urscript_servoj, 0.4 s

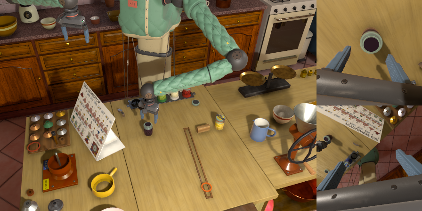R joints 96 53 -82 125 -80 98 -107, 613 -191 578, 0 0 -100, 0 -100 0, 110. L joints 59 48 -92 113 60 -75 58, 614 189 109, 0 0 -100, -18 -98 0, 76. Torso joints 940. Base. Camera 1821 592 1297, -73 -21 -65, -27 96 0
servoj([1.6723, 0.9242, -1.4258, 2.1861, -1.3957, 1.7184, -1.8624]) # right
rq_move(0) # right
servoj([1.0297, 0.8453, -1.6144, 1.9657, 1.0486, -1.3065, 1.0156]) # left
rq_move(78) # left
set_torso([0.940])
set_base([0.000, 0.000, 0.0000])

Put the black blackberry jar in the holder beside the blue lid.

servoj([0.9756, 0.8166, -1.5782, 1.9068, 1.0150, -1.2994, 1.2292]) # left
set_base([0.000, 0.000, -0.0003])
